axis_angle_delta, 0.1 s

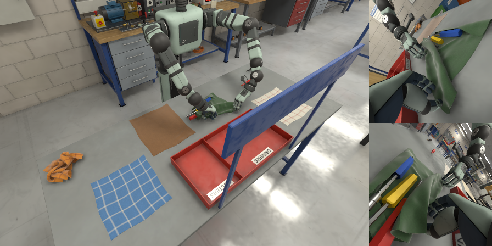R 524 -154 14, 0 -1 -100, 22 98 -1, 25, tips 13 20 104, 18 58 105, 4 58 105, -11 58 102. L 561 53 16, 0 0 -100, -7 100 0, 25, tips 13 -21 105, 18 -58 105, 3 -58 105, -10 -58 102. Base. Camera 1077 -709 770, -57 40 -72, 59 81 -1

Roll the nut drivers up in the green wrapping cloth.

right position: 0.0 0.0 -0.3; gripper: 2.5; thumb: 0.0 -0.1 0.0; index: 0.0 0.0 0.0; middle: 0.0 0.0 0.1; ring: 0.0 0.0 0.0
left position: 0.0 0.0 -0.3; gripper: 2.4; thumb: 0.0 0.0 0.0; index: 0.0 -0.1 0.0; middle: 0.0 0.0 -0.1; ring: 0.0 0.0 0.0
